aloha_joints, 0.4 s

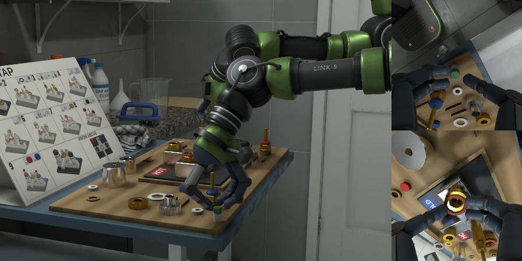R joints -27 -3 97 -34 -68 -117, 475 -79 87, 6 5 -100, -88 48 -2, 25, tips 0 -22 129, 12 21 131, -12 20 130. L joints 0 -23 105 -36 -61 -115, 347 280 37, 0 0 -100, 60 80 0, 19, tips 0 18 129, 12 -18 131, -12 -17 131. Torso joints 821. Base. Camera 52 1174 379, 34 -92 -21, -94 -35 0
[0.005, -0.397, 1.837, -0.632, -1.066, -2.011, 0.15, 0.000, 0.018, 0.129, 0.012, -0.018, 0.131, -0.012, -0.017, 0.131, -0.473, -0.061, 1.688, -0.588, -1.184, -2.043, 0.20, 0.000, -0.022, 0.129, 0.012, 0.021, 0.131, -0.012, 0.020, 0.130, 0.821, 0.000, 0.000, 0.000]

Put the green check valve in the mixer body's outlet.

[0.005, -0.391, 1.798, -0.644, -1.038, -1.987, 0.03, 0.000, 0.010, 0.129, 0.012, -0.009, 0.131, -0.012, -0.009, 0.131, -0.471, -0.078, 1.674, -0.590, -1.127, -2.004, 0.08, 0.000, -0.017, 0.127, 0.012, 0.017, 0.129, -0.012, 0.015, 0.128, 0.821, 0.000, 0.000, 0.000]
